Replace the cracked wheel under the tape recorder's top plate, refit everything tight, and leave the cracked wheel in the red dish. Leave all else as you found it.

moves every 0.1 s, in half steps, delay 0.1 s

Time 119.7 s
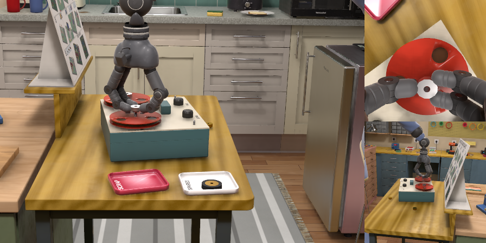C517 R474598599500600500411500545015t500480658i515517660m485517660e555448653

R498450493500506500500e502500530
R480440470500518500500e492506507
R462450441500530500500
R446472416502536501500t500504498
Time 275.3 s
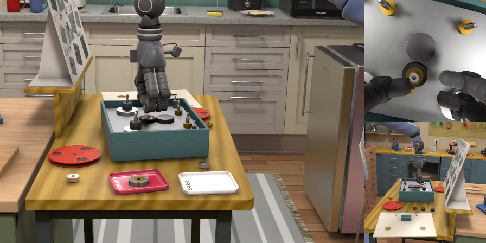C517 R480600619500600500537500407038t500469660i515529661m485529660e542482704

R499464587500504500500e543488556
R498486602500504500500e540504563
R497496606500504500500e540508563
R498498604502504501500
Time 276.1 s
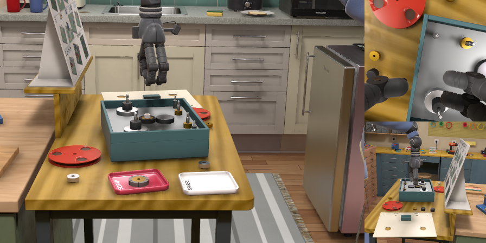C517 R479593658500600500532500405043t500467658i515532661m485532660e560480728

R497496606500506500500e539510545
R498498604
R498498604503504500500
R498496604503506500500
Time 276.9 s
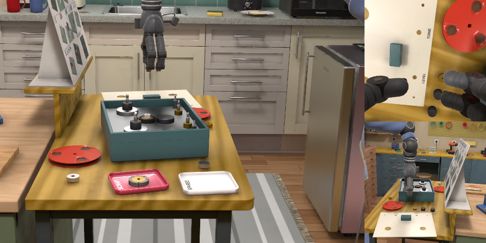C517 R477593704500600499526499403043t500467658i515532661m485532660e577484746

R498554564
R500572536503504500500
R501568511503504500500
R503546500e490524507
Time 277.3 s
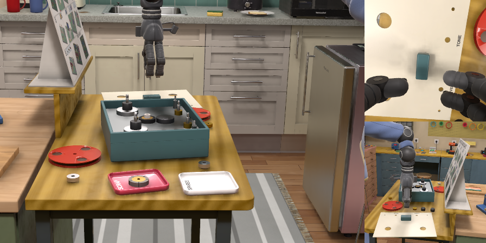C517 R477604719500600499523499403043t500467658i515532661m485532660e578491751

R504520495
R502504497
hold
hold
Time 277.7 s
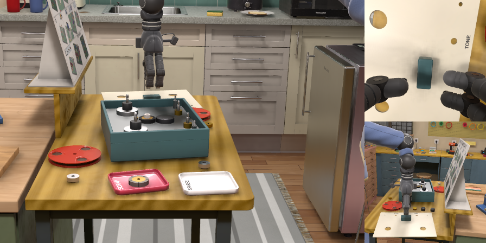C517 R477611720500600500522500402043t500467658i515532661m485532660e578494752

R501518498t500502500i500499500m500499500
R502538497500502500500i500498500m500498500
R502552497
R500548497e487542513
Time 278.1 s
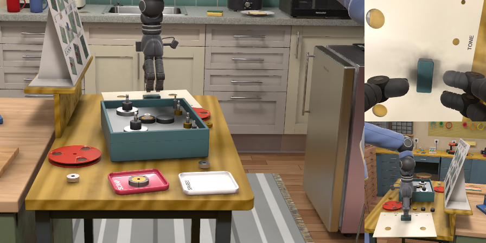C517 R477615720500600500521500402041t500468658i515532661m485531660e576496753

R501538498e491544515
R501526498e495538514
R502512497e498524509
hold
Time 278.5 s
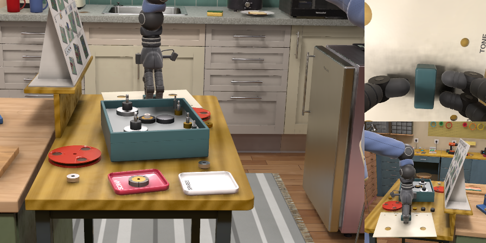C517 R477624720500600500521500402039t500468658i515530660m485530660e575504755

hold
R501498498
Rt500504500i500496500m500496500
Ri500495500m500495500
Rt500504500i500495500m500495500
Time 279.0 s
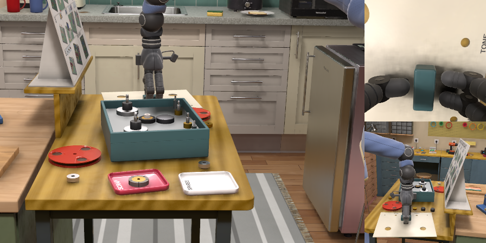C517 R477624719500600500521500402038t500469659i515529660m485529660e575504755

Rt500503500i500495500m500495500
Rt500503500i500495500m500495500
Rt500503500i500495500m500495500
Rt500503500i500495500m500495500
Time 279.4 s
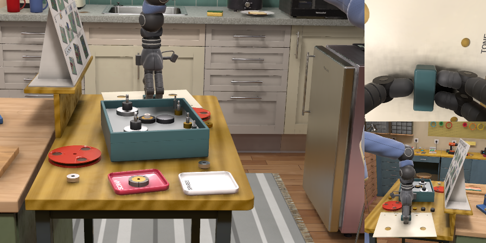C517 R477624720500600500521500402027t500474659i515523660m485523660e575504755

Rt500504500i500499500m500500501
Rt500502499i500498499m500498499
Rt500507496i500494497m500494497
Rt500512493i500489494m500489494
Rt500513493i500488494m500488494
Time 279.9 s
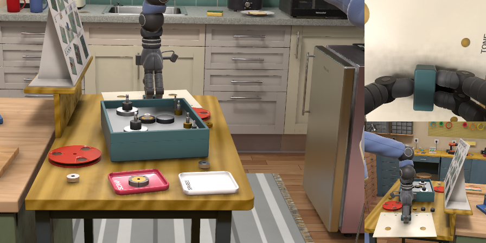C517 R477624719500600500521500402022t500476658i515520660m485521660e575504755

Rt500514493i500487494m500487494
Ri500488495m500488495
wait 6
R501470498
R501444498
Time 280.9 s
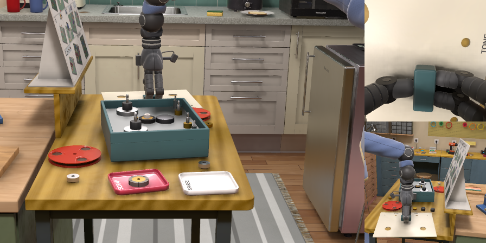C517 R477625719500600500521500402020t500477658i515519659m485519659e575504755

R501420498
R502404497
R501398496e511456486
R502400491e509454482
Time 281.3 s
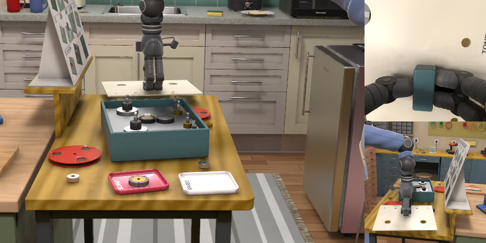C517 R477611720500600499521500402020t500477659i515519659m485519659e578499755

R507410478503492500500e505458481
R513422460503484500500e503462480
R519444436500474500500e499468482
R524468420500466500500e495476481
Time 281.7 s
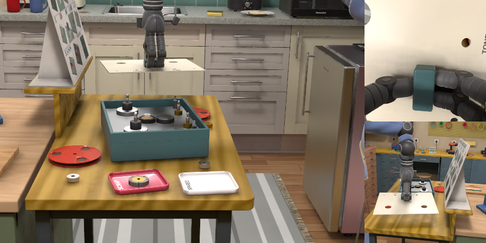C517 R478593716500600500526500403020t500477659i515519659m485519659e581489752

R527486412501460498500e489482481
R528492411501458498500e486488482
R527492409500458500500e486488482
R528494411500460500500e485486481
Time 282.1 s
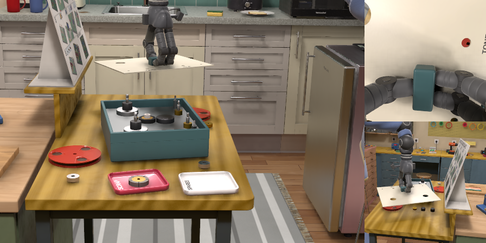C517 R483590699500600500551500414020t500477659i515519659m485519659e579485748

R527494409500460500500e481486478
R524494410500460500500e478486476
R521496407500458500500e475488471
R517494409500458500500e471486465
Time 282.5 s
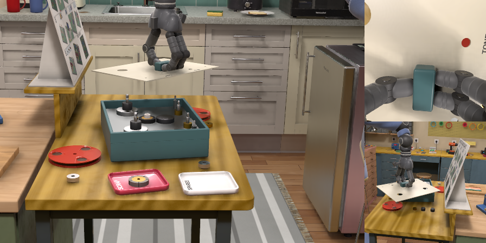C517 R488590680500600500574500433020t500477659i515519659m485519659e576481742

R511494407498460499500e466486462
R503492407497460500500e463486456
R502494406499460502500e461486452
R501496407499460502500e461488450
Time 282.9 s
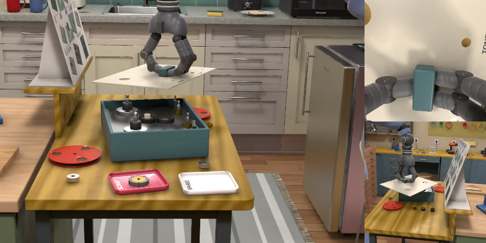C517 R490589661500600500591500458020t500477659i515519659m485519659e569477733

R501494407500460500500e460488447
R501494407500458500500e460490447
R499496409499458502500e461490445
R500500414499460502500e465492448
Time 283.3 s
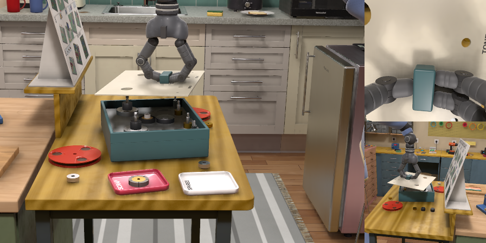C517 R490590642501600500599499486020t500477659i515519659m485519659e560473721

R500506427499460502500e470498454
R500514444499462502500e474504465
R502518468499476502500e481508483
R501516486499490502500e487512497
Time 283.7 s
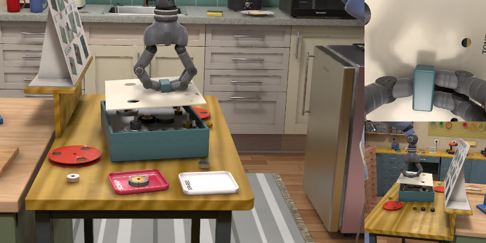C517 R490592626501600500599499516020t500477659i515519659m485519659e553472710

Re495510504
hold
hold
R502496497
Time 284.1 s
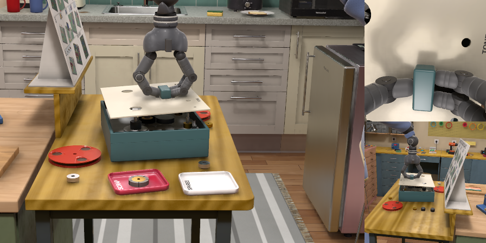C517 R490595625500600500598500520020t500477659i515519659m485519659e552473709

hold
hold
R501498498
R501500498
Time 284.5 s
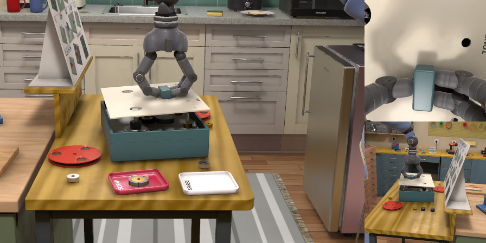C517 R490595625500600500598500520020t500477659i515519659m485519659e552473709

R502504497
R502506497
R502506497
R501504498t500515491i500489495m500489495
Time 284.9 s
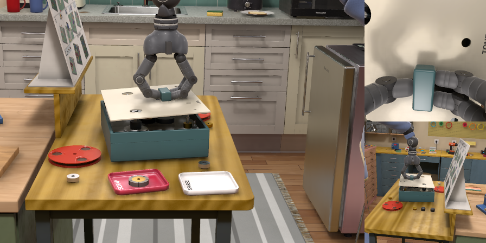C517 R490597625500600500598500520020t500477659i515519659m485519659e551474710

R501504498
R501504498
R502504497
R502504497
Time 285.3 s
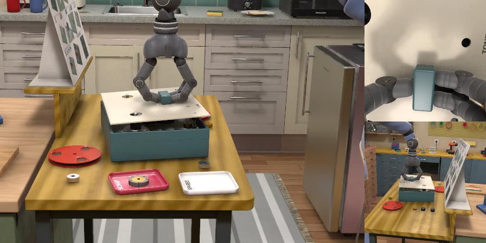C517 R490599625500600500598500520020t500477659i515519659m485519659e550475710

R502506497
R501506498
R501506498
R502504497
